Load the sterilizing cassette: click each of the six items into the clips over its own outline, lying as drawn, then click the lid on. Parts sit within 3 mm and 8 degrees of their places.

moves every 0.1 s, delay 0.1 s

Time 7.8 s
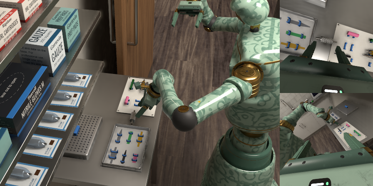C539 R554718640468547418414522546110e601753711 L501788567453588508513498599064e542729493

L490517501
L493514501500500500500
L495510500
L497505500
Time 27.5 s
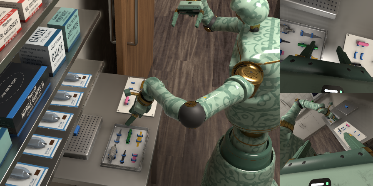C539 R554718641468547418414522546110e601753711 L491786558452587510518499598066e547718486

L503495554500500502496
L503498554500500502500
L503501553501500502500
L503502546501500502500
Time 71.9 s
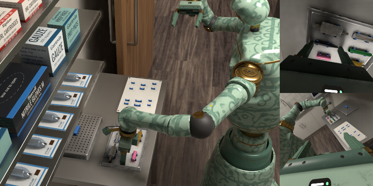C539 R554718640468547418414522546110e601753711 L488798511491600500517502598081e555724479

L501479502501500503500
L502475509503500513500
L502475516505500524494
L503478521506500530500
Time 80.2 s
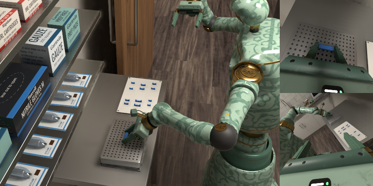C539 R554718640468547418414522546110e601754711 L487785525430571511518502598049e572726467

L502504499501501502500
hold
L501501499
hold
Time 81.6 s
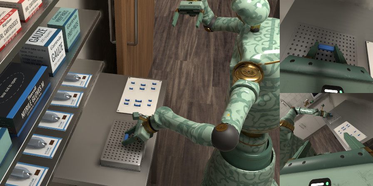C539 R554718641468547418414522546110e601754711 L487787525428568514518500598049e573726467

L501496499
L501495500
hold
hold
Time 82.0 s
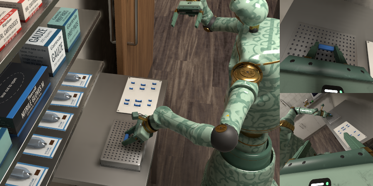C539 R553718640469547418414522546110e600754711 L487787525429569513518500598049e573726467

hold
L501495500
hold
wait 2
L501498501
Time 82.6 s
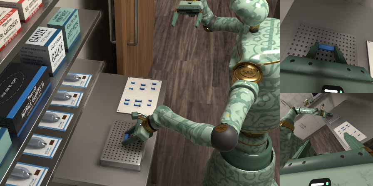C539 R553718640469547418414522546110e600754711 L487787525429569513518500598049e573726467

L501500500500500501510
hold
L503500499
L506493499
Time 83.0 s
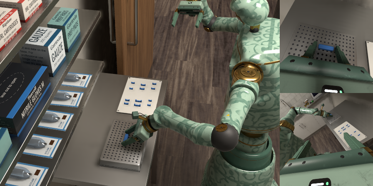C539 R554718640468547418414522546110e601754711 L487787525428569513518500598059e573726467

L510483498
L515475497
L518472497
L520470497
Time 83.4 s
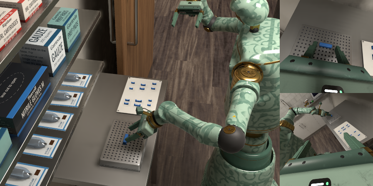C539 R554718640468547418414522546110e601754711 L492779524428569513518501598059e578726465

L522469496
L520473496
L516478497
L509487498
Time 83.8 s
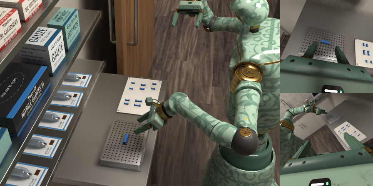C539 R554718640469547418414522546110e601754711 L501766522428568513518501598059e588725462

hold
hold
L501500501
hold
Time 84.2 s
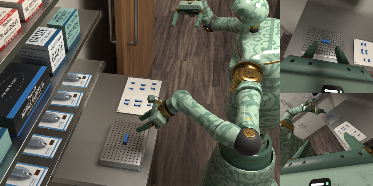C539 R554718640469547418414522546110e601754711 L502764522428569513518501598059e591725461

hold
L500500500
hold
hold
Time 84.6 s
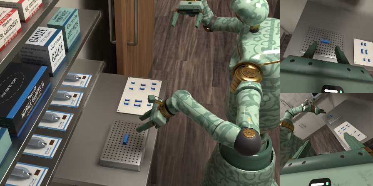C539 R554718640468547418414522546110e601754711 L502764522429569513519501598059e591725461

hold
hold
hold
hold
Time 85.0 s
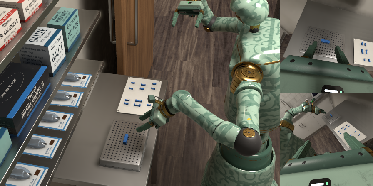C539 R554718640468547418414522546110e601754711 L502764522429569513519501598059e591725461

done
